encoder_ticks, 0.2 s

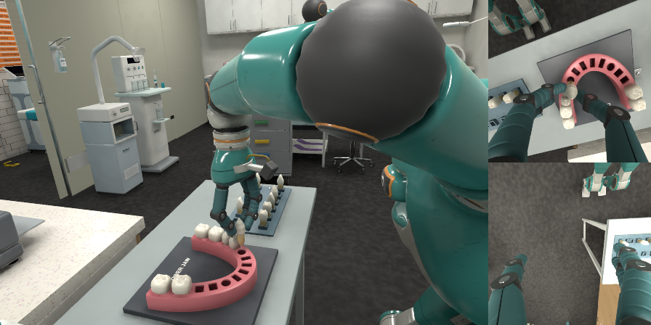R joints 154 100 -88 112 -56 113 140, 371 -327 253, 0 0 -100, 0 100 0, 126, tips 0 -75 146, 12 74 147, -12 74 147. L joints 148 83 -110 117 -66 80 124, 446 236 97, 0 1 -100, 37 93 1, 22, tips 0 17 146, 12 -12 146, -12 -31 147. Torso joints 378. Base. Camera 272 701 391, 30 -89 -34, -95 -30 -6
3799,3188,1049,3324,1413,3334,3638,126,0,-75,146,12,74,147,-12,74,147,3733,2995,794,3380,1295,2960,3464,22,0,17,146,12,-12,146,-12,-31,147,378,0,0,2048

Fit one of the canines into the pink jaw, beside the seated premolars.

3799,3188,1049,3324,1413,3334,3638,126,0,-75,146,12,74,147,-12,74,147,3731,2995,792,3389,1285,2953,3470,18,0,15,146,12,-9,145,-12,-31,147,378,0,0,2048
